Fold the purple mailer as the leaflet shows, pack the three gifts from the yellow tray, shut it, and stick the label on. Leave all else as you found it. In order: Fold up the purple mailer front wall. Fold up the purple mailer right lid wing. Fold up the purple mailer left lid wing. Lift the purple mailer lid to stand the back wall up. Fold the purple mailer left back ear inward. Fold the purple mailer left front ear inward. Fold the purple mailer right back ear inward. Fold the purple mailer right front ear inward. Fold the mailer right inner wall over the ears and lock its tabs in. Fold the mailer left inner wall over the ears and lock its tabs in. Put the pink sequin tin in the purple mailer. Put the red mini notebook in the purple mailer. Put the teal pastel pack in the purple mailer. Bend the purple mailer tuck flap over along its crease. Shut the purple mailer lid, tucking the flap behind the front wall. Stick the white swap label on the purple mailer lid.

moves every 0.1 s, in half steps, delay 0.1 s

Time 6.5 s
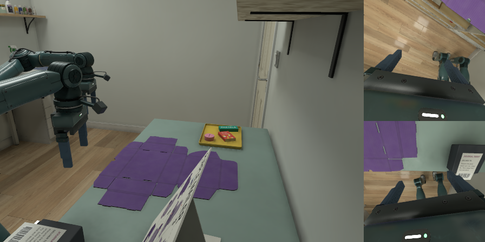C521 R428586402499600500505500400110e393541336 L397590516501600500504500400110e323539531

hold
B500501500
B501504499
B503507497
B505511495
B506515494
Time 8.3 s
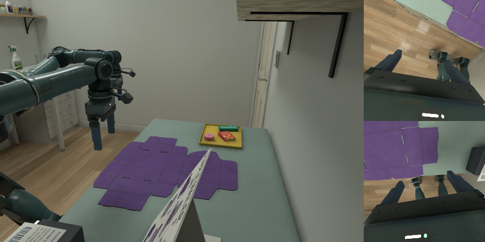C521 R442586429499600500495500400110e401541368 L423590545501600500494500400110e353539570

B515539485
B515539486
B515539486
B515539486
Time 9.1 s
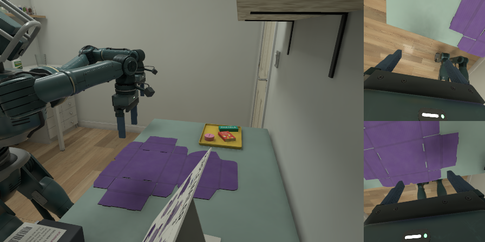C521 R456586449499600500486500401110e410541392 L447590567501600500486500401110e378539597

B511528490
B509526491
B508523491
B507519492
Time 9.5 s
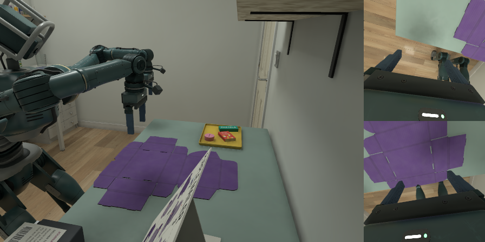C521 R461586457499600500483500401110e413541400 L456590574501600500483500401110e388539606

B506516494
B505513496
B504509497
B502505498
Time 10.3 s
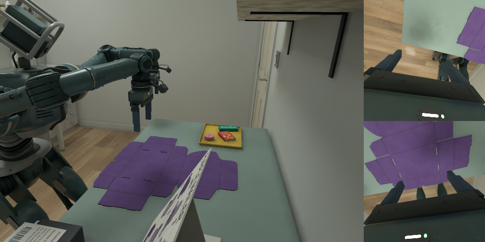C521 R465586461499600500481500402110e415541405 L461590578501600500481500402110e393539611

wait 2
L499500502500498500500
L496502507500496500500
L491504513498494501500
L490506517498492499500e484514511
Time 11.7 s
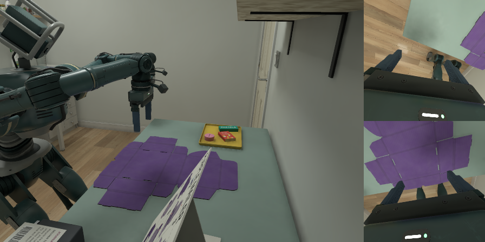C521 R465586461499600500481500402110e415541405 L455597585502600492499492400110e385555617

L494530479492494502500e504552507
L498528469492496502500
L503524460492500502500e524554497
L507520452494502502500e531550491
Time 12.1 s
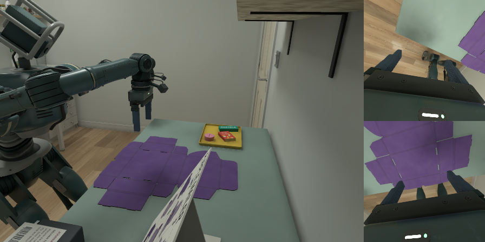C521 R465585461499600500481500402110e415541405 L454603579501599486503486401110e388566617

L512514445496504499500e536542488
L514508440498508499500e541534484
L514504438501510498500e547528481
L514496438503510495500e546518479
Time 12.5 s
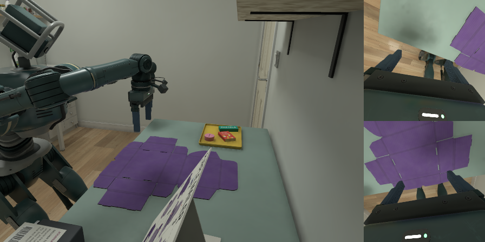C521 R465586461499600500481500402110e415541405 L457606568500599483499483401110e397574614

L514492440505510495500e547512476
L513488442505510495500e549502474
L514486444507510494500e547500474
L511484451508510492500e541494476
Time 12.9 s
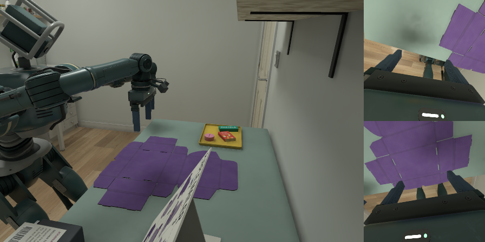C521 R465586461499600500481500402110e415541405 L460604555503599487491487401110e407575609

L511482457508508492500e537490477
L510480460508508492500e537486475
L507482467509508493500e531486479
L505486474509506493500e524486483
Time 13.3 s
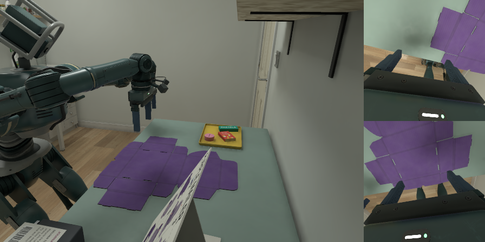C521 R465585461499600500481500402110e415541405 L462600546508599493484494401110e414572604

L505488480507504494500e519488486
L504490484505502495500e514490490
L502492491e505492496
L501496496501502498500
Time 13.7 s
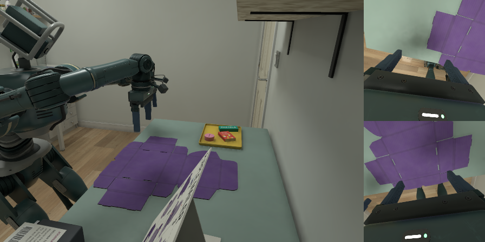C521 R465586461499600500481500402110e415541405 L463598542512599498482500402110e418570602

hold
hold
hold
hold
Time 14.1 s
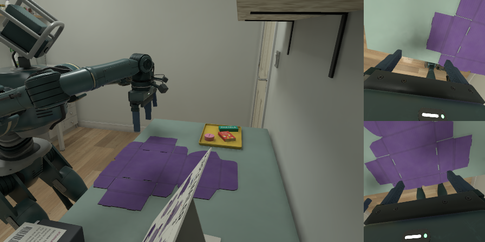C521 R465586461499600500481500402110e415541405 L463598542512599498481500402110e418570602

hold
R499500504502502501500
R497502513506504500500
R494506522513506501500
R490506532519508503500e498504494
R487506543524512506500e499502496
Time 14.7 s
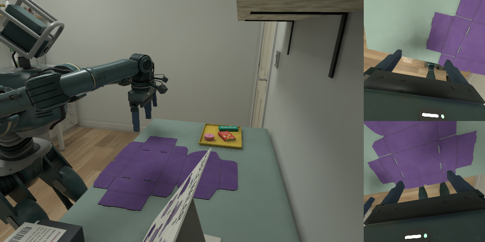C521 R464586464499600506478506403110e415542404 L463598542512599498481500402110e418570602

R485504552529516508500e498504492
R479502560534518511500e499508488
R477496567539522514500e496508485
R475488573543528519500e496510485
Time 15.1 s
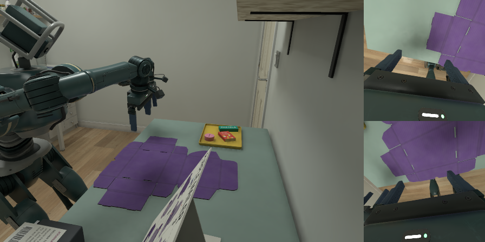C521 R460587476494596529466525409110e415543402 L463598542512599498481500402110e418570602

R474480578546532524500e495512483
R474468580550538530500e498512484
R476456577554542537500e494512479
R480444576556544545500e494516479
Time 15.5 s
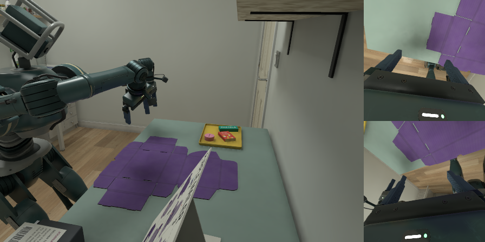C521 R454582492488579561438542433110e414545399 L463598542512599498481500402110e418570602

R488432570558548550500e494518479
R500420558557550557500e494516479
R512412544559552562500e494518479
R529408529561554568500e491518475
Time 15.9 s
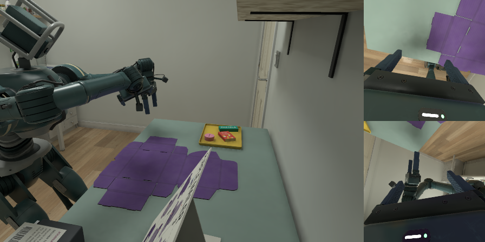C521 R452567506492543590407529477110e413548394 L463598542512599498481500402110e418570602

R543410511560554573500e492520477
R558412492559554577500e489516476
R569422472559554579500e489518476
R576438454560554581500e490518478
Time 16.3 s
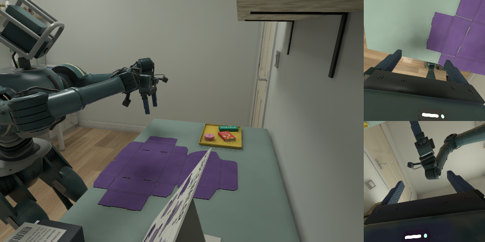C521 R462548507517505598405476518110e411551389 L463598542512599498481500402110e418570602

R582458438559554583500
R579482426554552582500
R572506416553552585500
R562530410551552585500
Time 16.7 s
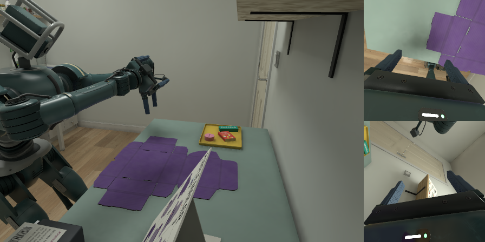C521 R479541494556491582449418526110e408555384 L463598542512599498481500402110e418570602

R549552407546552585500
R531572410542550584500e486516481
R511586414538550583500e486518481
R490596418533548580500e484514480
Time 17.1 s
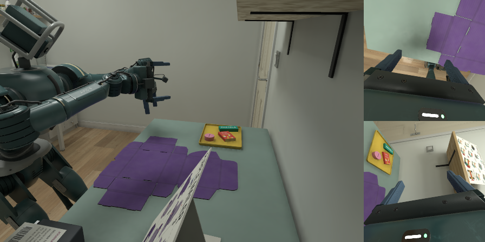C521 R488553475582513556515401502110e405558380 L463598542512599498481500402110e418570602

R470600423526546578500e484512481
R453600430521546575500
R438598434516544572500
R425590440511540568500e486508485
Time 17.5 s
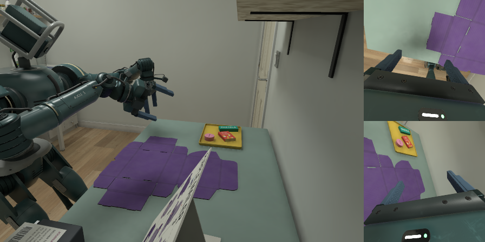C521 R481574459578552534561426473110e401560376 L463598542512599498481500402110e418570602

R417578442507538562500e486512485
R413568448502534560500e489512489
R410556452499530554500
R413546456495528549500
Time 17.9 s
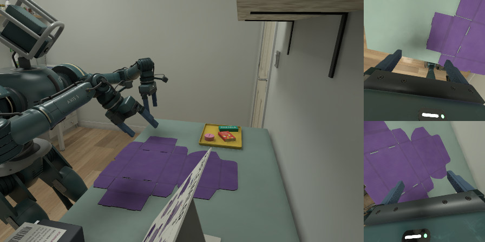C521 R463590447554582518577459452110e398563372 L463598542512599498481500402110e418570602

R416536459491524544500e492502494
R423528463490520540500e495506495
R431520467491516534500e495510495
R440512471491514527500
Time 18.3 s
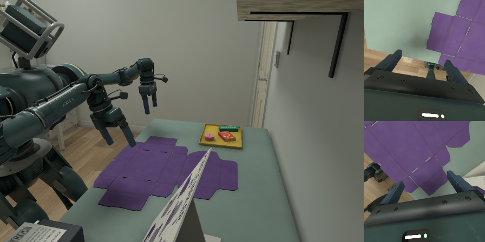C521 R446597439529596506578480440110e396564371 L463598542512599498481500402110e418570602

R452510476492512523500
R462506482493508519500
R472504487495506512500
R483500490498504507500
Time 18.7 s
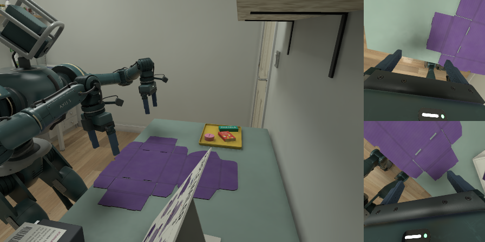C521 R436599434514599499575488435110e395564370 L463598542512599498481500402110e418570602

R493500496
hold
hold
R500500500
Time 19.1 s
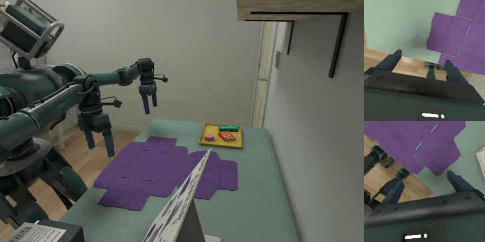C521 R435599433512599498575489434110e394564369 L463598542512599498481500402110e418570602

R500500500500500500460 L500500500500500500490
R495510512499494502460 L504510476
R486524531500488506460e513492511 L508524438
R481536545502484508460 L510536410
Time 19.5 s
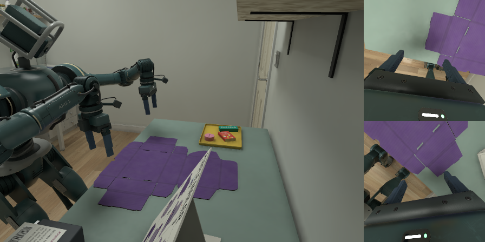C521 R433601436510599498577491437086e396563370 L464600536512599498481500402100e421572598

R480538549502482508460 L512538403
R479538550502482508460 L512538403
R479536550502482508460 L512538403
R478536548502482508460 L511538406e543512424
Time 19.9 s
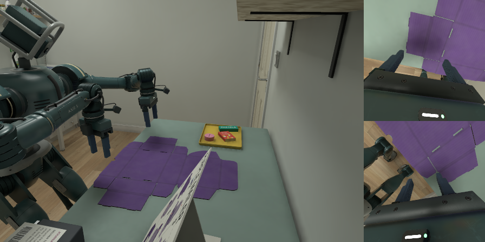C521 R429609446505600500585496448050e401566376 L466608516512599498481500402100e433576583

R478538548500482508460 L511536406
R479538550500482508460 L512536403
R480536549502484508500 L512538403
R479538550502484508500 L511538404
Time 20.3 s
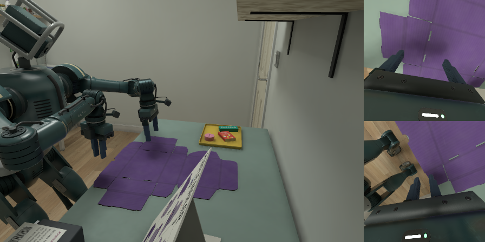C521 R424617456499600501591502459014e407571383 L469616495512599498481500402100e440579566

R478538548502482508500 L511536406
R485528535501486504500 L508526431
R494512516 L504514468
hold
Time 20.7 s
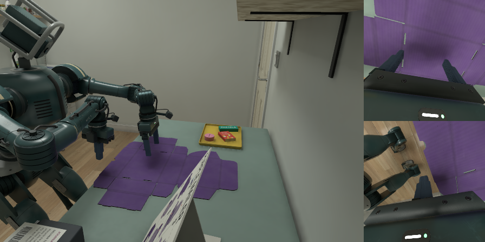C521 R421622463495600501595505468000e411574388 L471621481512599498481500402100e443582553

hold
L500504500
L501528498
R500502500 L501554498
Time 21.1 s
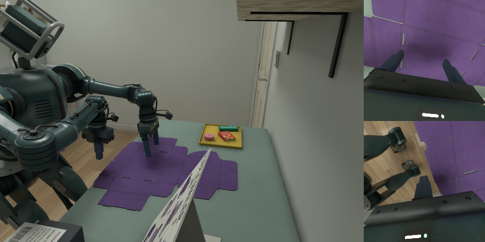C521 R421622463496600501594505468000e411574388 L471624481512599498481500402100e443583553

R501520502 L499556498
R504538505 L498538499
R504548505 L500526500e499504502
R504546505 L500526500
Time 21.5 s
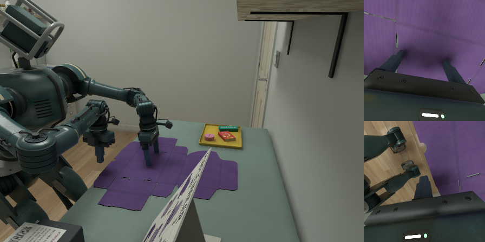C521 R421629464496600501594505468000e411578389 L471631481512599497481499402099e442586553

R505540503 L501534502
R504530501501500502500 L501542502
hold
hold
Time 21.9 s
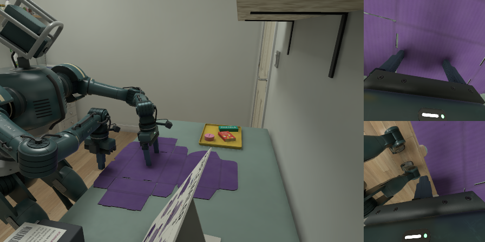C521 R421635465495600502594505468000e410581390 L471631481513599497481499402099e442586553

R504502499
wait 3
R506500498
R508500498
hold
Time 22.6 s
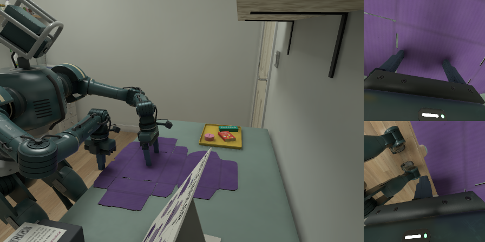C521 R421635465495600502594505468000e410581390 L471631481512599497481499402099e442586553

hold
R504502499
hold
R508502498
R513502496
R517500495
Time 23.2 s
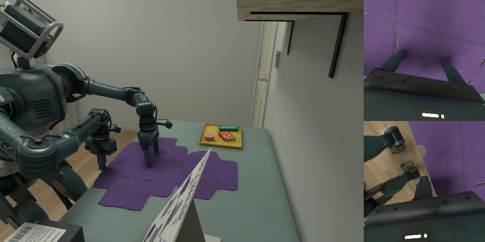C521 R423635465495600502594505467000e410581389 L471631481512599497481499402099e442586553

R518500497
R518502497
hold
hold
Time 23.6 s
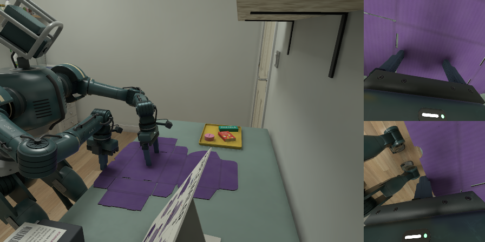C521 R424635464494600502595506468000e410581390 L471631481513599497481499402099e442586553

hold
R514498498514502492500 L500538500
R514496498527502486500e463506450 L500534500
R513494496533500485500e452508441 L498532501
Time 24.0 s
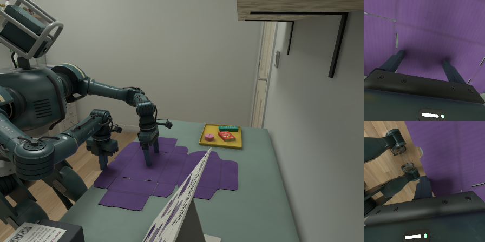C521 R424634464497599511595506468000e407582385 L471631480513599497481499402099e442586553

R512494497531496485500e452508447 L499532502
R510496497520486488500
R509494495505476488500
R512484497492480488500
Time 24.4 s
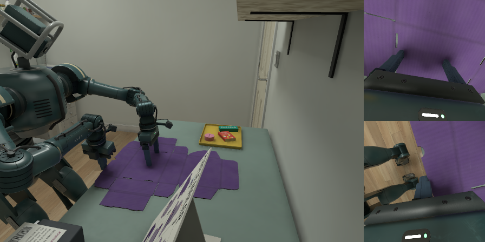C521 R424633464503597525598502479000e401583378 L471631480513599497482499402099e442586553

R515472496488490487500
R524460495489500489500
R534452495490508488500
R546454493489510484500
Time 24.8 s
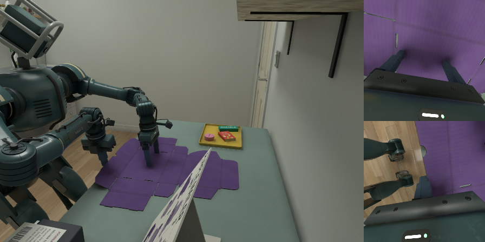C521 R427626463510598518598493481000e404578380 L471631480513599497482499402099e442586553

R557464490486508479500
R565482488489504482500
R571500486494502493500
R569514485499500504500
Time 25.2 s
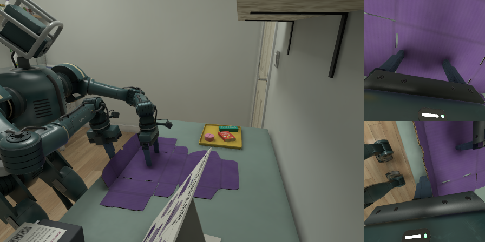C521 R438621461520597511596483479000e407574383 L471631480513599497482499402099e442586553

R563520487501500512500
R558534486502500514500
R549544489502500514500
R529536492
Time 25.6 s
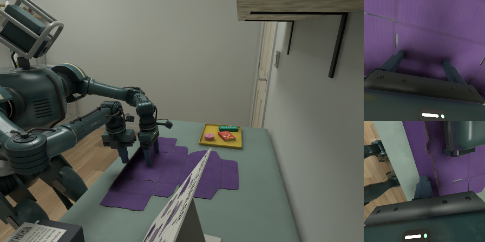C521 R449625459511599512598491480000e409576385 L471631480513599497482499402099e442586553

R508518498
R488498501
R468482505501500502500
R451480510e495482491
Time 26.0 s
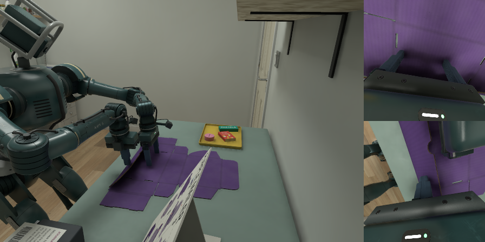C521 R447624460510599512598493480000e409575385 L471631480513599497482499402099e442586553

R447486511e496484493
R465492508e496494495
hold
hold
